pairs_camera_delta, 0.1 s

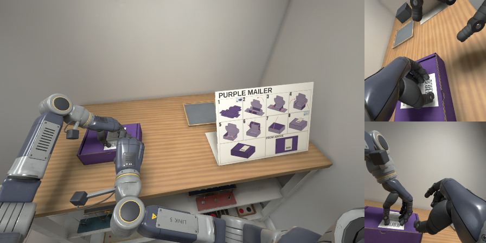R -200 74 529, -40 -12 91, 16 -99 -6, 40, tips 15 9 124, 15 84 125, 7 43 74, -10 40 66, -22 39 60. L -273 86 644, -2 75 67, -89 29 -35, 30, tips 15 -24 124, 21 -69 125, 4 -69 125, -12 -70 122, -28 -73 109. Base. Head -10 42. Camera 578, 0 -74 -67

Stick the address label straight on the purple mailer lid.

R: position x=-2 y=+0 z=+1 grip=-1 thumb thumb_x=+0 thumb_y=+0 thumb_z=+0 index index_x=+0 index_y=-1 index_z=+0 middle middle_x=+0 middle_y=+0 middle_z=+0 ring ring_x=+0 ring_y=+1 ring_z=+0 little little_x=+0 little_y=+0 little_z=+0 | L: position x=-2 y=+5 z=+4 rotation rx=-0.5 ry=-0.4 rz=+0.4 grip=+2 thumb thumb_x=+0 thumb_y=+0 thumb_z=+0 index index_x=+0 index_y=-2 index_z=+0 middle middle_x=+0 middle_y=-3 middle_z=+1 ring ring_x=+0 ring_y=+0 ring_z=+0 little little_x=+0 little_y=+0 little_z=+0 | base forward=+0 left=+0 turn_left=+0.0 | head pan=+0.1 tilt=+0.0
